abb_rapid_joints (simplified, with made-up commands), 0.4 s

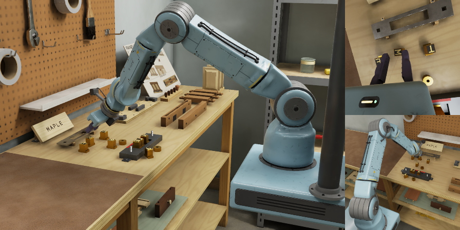R joints -15 52 -25 98 127 17 59, 728 -25 68, 66 -7 -75, -8 -100 1, 29. Torso joints 538. Base. Camera -49 1279 551, 33 -90 -28, -94 -35 1
MoveAbsJ [-15.2,52.3,-24.9,97.8,126.7,17.2,59.4], v10, fine, tool0;
g_MoveTo 29.4;
Set_torso [537.7];
Set_base [0.0,0.0,0.0];

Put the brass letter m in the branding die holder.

MoveAbsJ [-18.9,55.5,-29.8,97.3,132.8,20.1,58.8], v50, fine, tool0;
Set_base [0.0,0.2,0.0];
